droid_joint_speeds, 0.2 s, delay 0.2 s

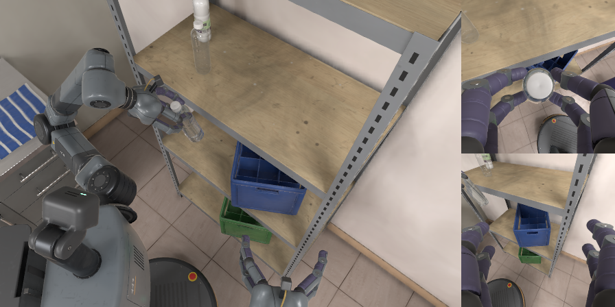R joints 52 40 -10 117 -83 87 -100, 495 -49 1347, 30 84 -46, 94 -34 -1, 151, tips 22 -87 176, 22 87 176, -22 87 176, -22 -87 176. L joints 107 131 -41 137 -70 101 -62, 286 423 1311, 63 22 -74, 32 -95 0, 35, tips 22 28 174, 22 -27 175, -22 -27 174, -22 28 174. Torso joints 635. Camera 364 -232 2132, 6 51 -86, 99 -14 -2

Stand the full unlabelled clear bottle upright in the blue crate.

[0.01, 0.00, -0.01, 0.00, 0.00, 0.00, 0.00, 0.00, 0.000, 0.000, 0.000, 0.000, 0.000, 0.000, 0.000, 0.000, 0.000, 0.000, 0.000, 0.000, -0.01, 0.01, 0.02, -0.01, 0.02, 0.01, -0.01, 0.86, 0.000, 0.000, 0.000, 0.000, 0.000, 0.000, 0.000, 0.000, 0.000, 0.000, 0.000, 0.000, -0.094]
